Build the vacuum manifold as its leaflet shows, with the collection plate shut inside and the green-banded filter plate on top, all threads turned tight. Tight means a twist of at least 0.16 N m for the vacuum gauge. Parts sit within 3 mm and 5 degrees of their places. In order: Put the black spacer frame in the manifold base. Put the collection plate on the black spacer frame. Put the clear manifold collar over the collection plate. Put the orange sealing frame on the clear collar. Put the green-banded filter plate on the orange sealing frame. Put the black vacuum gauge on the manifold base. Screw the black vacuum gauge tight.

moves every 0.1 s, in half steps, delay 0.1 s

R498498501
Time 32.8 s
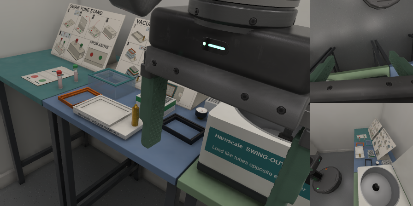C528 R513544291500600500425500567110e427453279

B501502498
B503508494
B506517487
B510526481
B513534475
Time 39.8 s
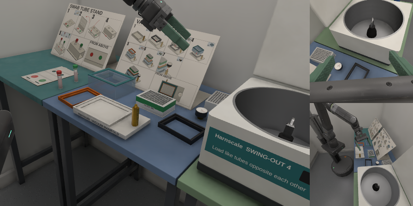C528 R526549416572566480472501404110e416455385

R512582541504540515500
R511592538502542507500
R512594534498544499500
R510594527496540495500
R506594519496530495500
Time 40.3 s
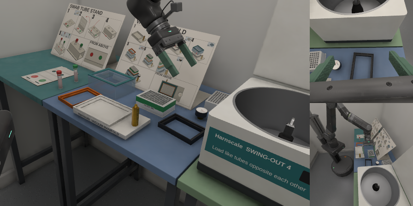C528 R529576425557568454438500422110e439471405

R501586508498518496500
R499576502
R498554499
R498530499500500500500
R498510499
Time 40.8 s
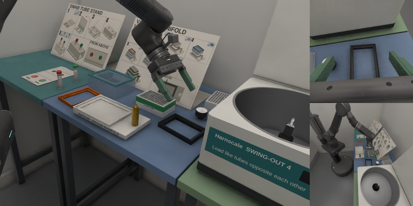C528 R529591426555567451433500425110e449482414

hold
hold
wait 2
R498498496
R496498495
hold
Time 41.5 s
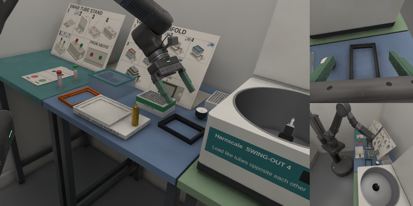C528 R529591426555567451433500425110e449482414

hold
R502502497
R506508492
R512524484
R518536479
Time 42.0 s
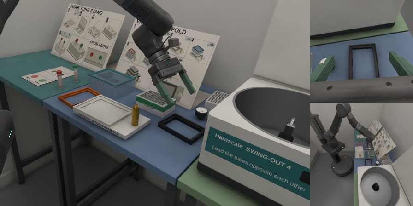C528 R531594424555567450433500425110e451483413

R524546478
R525552476
R522554477500502500500
R516554482
R508548489
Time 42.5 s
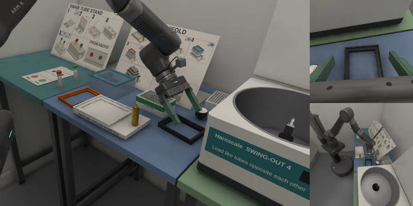C528 R537609419555567450433500426110e460493414

R502540494
R500526497
R498514499
hold
R498500499
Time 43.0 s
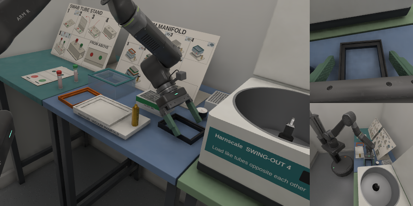C528 R538616418555567450433500426110e463498415

hold
hold
R498498499501500498474
hold
R498498499500500500500
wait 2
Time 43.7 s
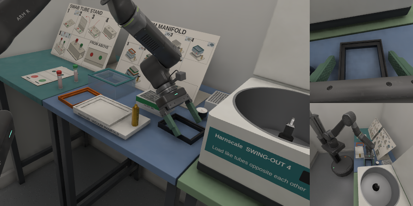C528 R538616418555567450433500426093e463498415

hold
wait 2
R498490499
R498478499
R493454500
R483430502
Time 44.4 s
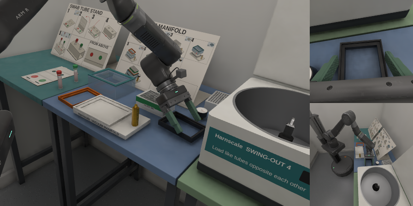C528 R537611418555567450433500426093e461494414

R460414507500498500500
R433414513500496500500
R416420519500496500500
R404432521500496500500
R396454522500496500500
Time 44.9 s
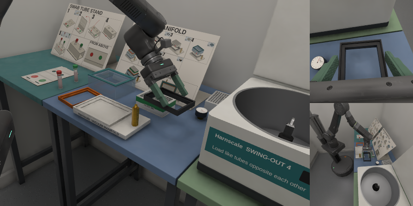C528 R516588423557567453436501423093e442475411

R390474523500494500500
R389488525499494502500
R388498523499494502500
R389506522500494500500
R392514521500496500500
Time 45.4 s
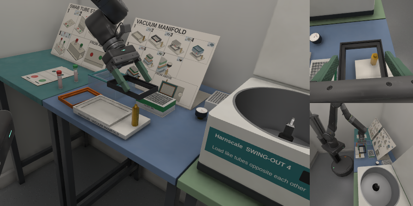C528 R486586430560567456441500419093e425467414

R406532519500496500500
R422550517
R453562510500498503500
R478566503
R493562500
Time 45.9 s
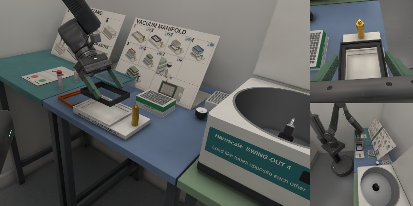C528 R471600433561567457442500418093e423472426

R498552499
R500534497
R498516496
R498504499
hold
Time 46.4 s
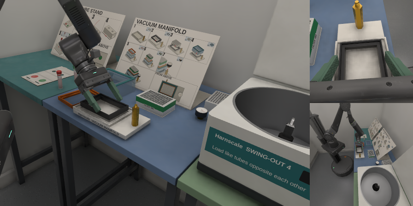C528 R471608433561567457443500418093e426478432

hold
hold
R498500496
R497502498
R496504499
R498506499
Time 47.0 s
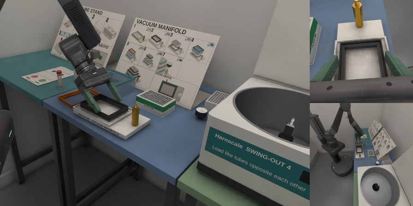C528 R471609433561567457442500418093e426479433

R500508497
R500508497
R498504499
R498502499
R498502499500500500500
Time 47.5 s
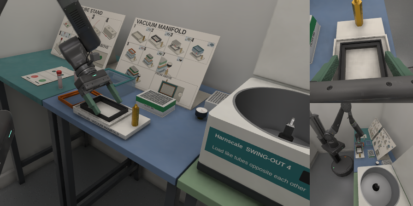C528 R471611433561567457442500418093e427480434

hold
hold
R498498499
hold
hold
hold
R500498497500500500512
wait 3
R498500499
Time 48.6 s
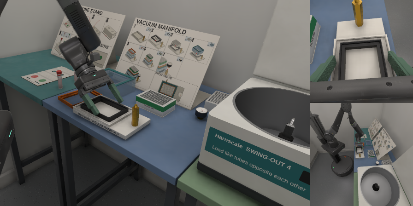C528 R471611433561567457443500418105e427480434

hold
R500496497
R498488496
R502474497500498500500
R514452501500492500500
R535434506501482498500
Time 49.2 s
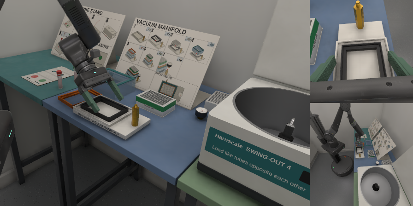C528 R473605434562567459445500417105e425476430

R566432512504470495500
R591442518505462494500
R609462524503454492500
R615478526502448494500
R617492527502442497500
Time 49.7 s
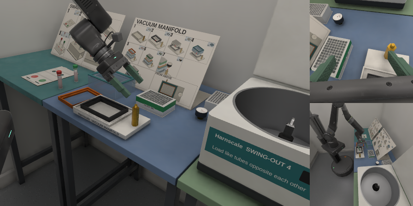C528 R501592440576564492486504401105e427469416

R614498531504442498497
R607502530504444498500
R598502529502446497500
R586500525501450498500
R579500521500454500496
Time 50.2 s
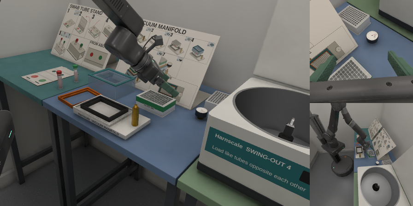C528 R529592448571563531536506407101e441474409

R577498520499458502500
R577498520497458500500
R580496520496458499500
R585496516496458499500
R591498515496458499500
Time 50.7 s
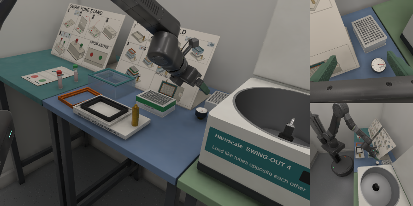C528 R549592453555565552567503426101e456484405

R588500513494462498500
R573508512495468496500
R553518509498476499500
R528530506500486500500
R509534502
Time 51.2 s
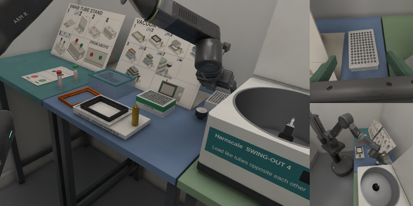C528 R567597456540567563585500447101e470500404

R500526500
R498512499
R498504499
hold
hold
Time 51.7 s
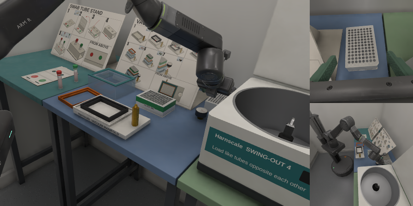C528 R568601456540567563585500447101e472503404

hold
hold
R497498500
hold
R499498502
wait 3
R498486499
R497472500
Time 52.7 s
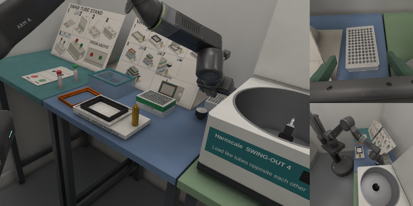C528 R568601456540567563585500447101e471502404

R502462507
R510460517
R519480532
R523506542
R519532534
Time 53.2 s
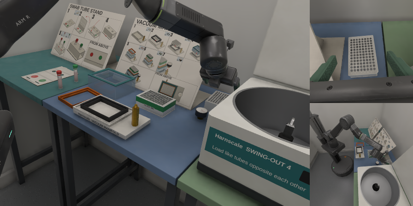C528 R571594462540567563585500447101e471504407

R511544518
R504550505
R499552502
R498548499
R498542499
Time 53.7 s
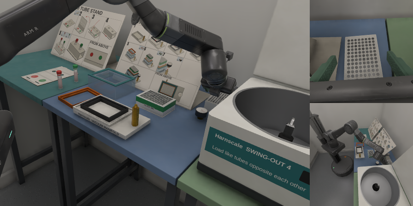C528 R573608466540567563585500447101e476514410

R498528499
R497514498
R498502499
R498500499
hold
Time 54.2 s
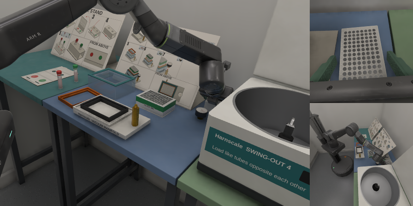C528 R573613466540567563585500447101e477516410

hold
R498498499500500500472
hold
hold
hold
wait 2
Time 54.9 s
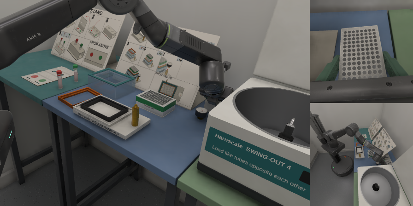C528 R573613466540567563585500447082e477517410

R498496499
R498486499
R498470499
R498438499
R497410500
